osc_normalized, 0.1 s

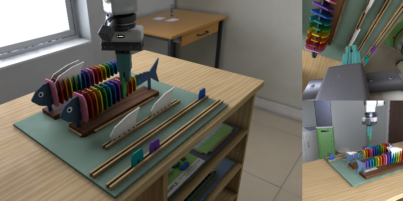R 643 359 975, 0 0 -100, -55 -84 0, 3. Camera 25 604 1259, 78 -40 -48, -47 -88 -2

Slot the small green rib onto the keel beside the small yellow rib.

[0.088, -0.044, 0.000, -0.002, 0.004, 0.116, 1.00]
